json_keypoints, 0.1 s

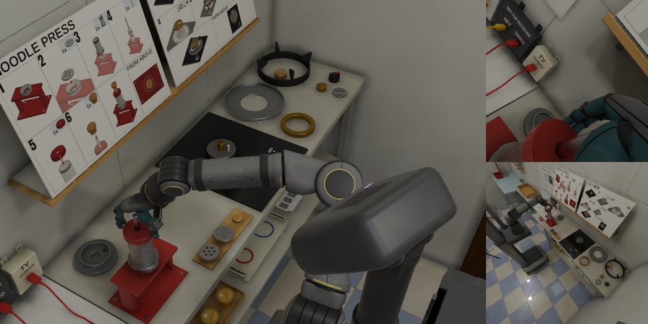R 499 -47 225, -2 -1 -100, 99 13 -2, 74, tips 13 -4 104, 18 82 105, 4 82 105. Base. Camera -104 538 1186, 36 -63 -69, -87 -50 0
{"arm": {"points": [500.6, -46.7, 345.0, 452.0, -53.6, 225.9, 545.2, -41.3, 224.3], "thumb": [12.9, -4.1, 104.1], "index": [17.6, 82.5, 105.4], "middle": [3.7, 82.5, 105.3]}, "base": [0.0, 0.0, 0.000]}

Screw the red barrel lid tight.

{"arm": {"points": [499.6, -49.5, 344.9, 462.1, -79.8, 225.4, 534.6, -19.8, 224.5], "thumb": [13.1, -4.1, 104.0], "index": [17.6, 82.4, 105.4], "middle": [3.8, 82.5, 105.3]}}
